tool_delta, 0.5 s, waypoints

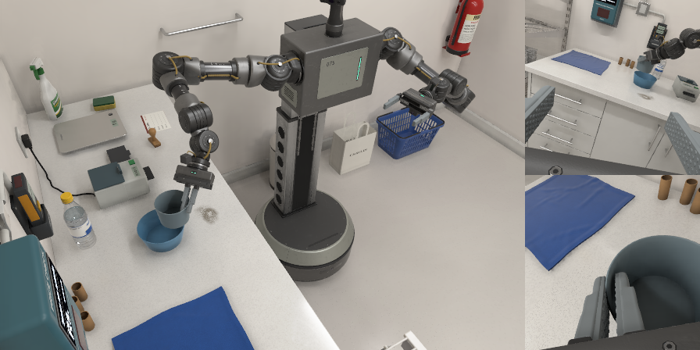R -224 903 835, -23 58 -78, -97 -10 21, 8. L 472 791 1170, -77 7 -63, -64 -4 77, 110. Camera 1066, 0 68 74, 100 0 0

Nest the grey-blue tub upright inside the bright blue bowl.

R489554521488498508492 L500500500
